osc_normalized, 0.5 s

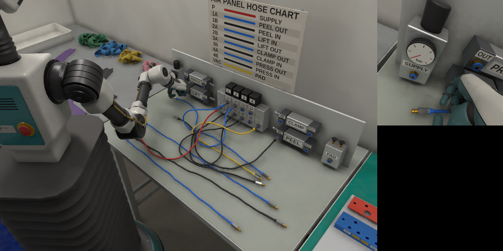R 575 -345 26, 16 12 -98, 59 -81 0, 7, tips 18 31 107, 18 63 108, 6 44 74, -10 40 66, -21 39 60. Base. Camera -676 -570 854, 77 11 -63, 8 -99 -7

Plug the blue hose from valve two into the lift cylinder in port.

[0.017, 0.004, -0.013, 0.023, -0.032, -0.124, 0.64, -0.006, -0.043, 0.006, -0.005, 0.055, -0.006, 0.000, 0.000, 0.000, 0.000, 0.000, 0.000, 0.000, 0.000, 0.000, 0.000, 0.000, 0.000]
